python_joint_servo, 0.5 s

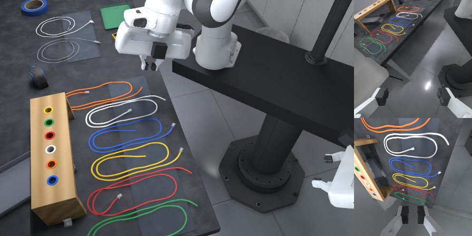R joints -46 -40 52 161 56 33 91, 466 -371 1007, 39 -3 -92, -69 65 -32, 14. L joints 19 1 -4 146 82 51 28, 478 139 934, 4 -81 -59, -98 9 -19, 80. Camera 959 20 1579, -52 -32 -79, -53 85 1
right.servo_j([-0.795, -0.701, 0.910, 2.818, 0.970, 0.568, 1.594])
right.gripper.move(0.014)
left.servo_j([0.326, 0.022, -0.063, 2.549, 1.434, 0.892, 0.481])
left.gripper.move(0.080)

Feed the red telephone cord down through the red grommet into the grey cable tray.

right.servo_j([-1.203, -0.608, 1.558, 2.597, 0.604, 0.473, 1.636])
left.servo_j([0.260, 0.003, -0.124, 2.570, 1.335, 0.959, 0.465])
